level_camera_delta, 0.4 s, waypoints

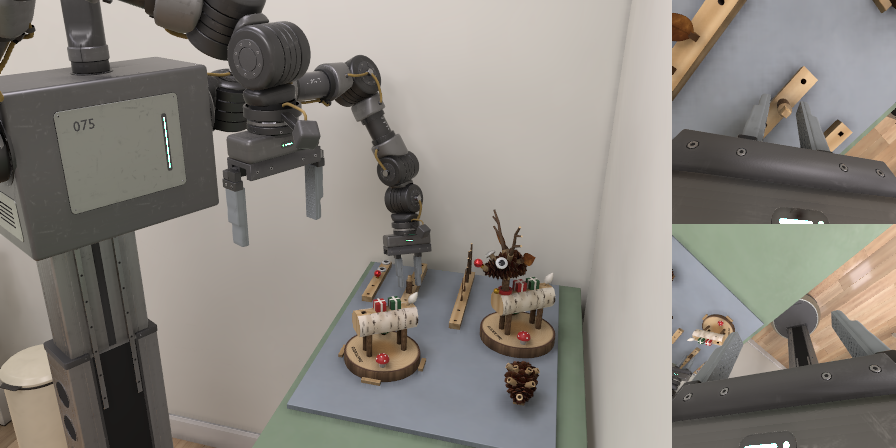R -79 309 756, 0 100 0, -71 0 -70, 110. L 170 748 1418, 6 95 -30, -98 0 -20, 33. Base. Camera 1662, -1 38 92, 100 2 0

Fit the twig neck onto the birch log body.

R499500500 L499501499500500500477 B500500500
